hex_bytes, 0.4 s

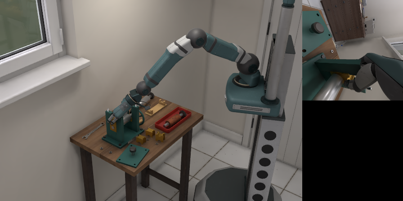R -189 1132 1665, -47 81 36, -61 0 -79, 23, tips 16 26 124, 24 64 126, 7 64 125. Base. Camera 1266, 0 52 85, 100 0 0

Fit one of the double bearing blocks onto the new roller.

80080080080080080090B7F172A8118018CA80E7FF8B080E800800800
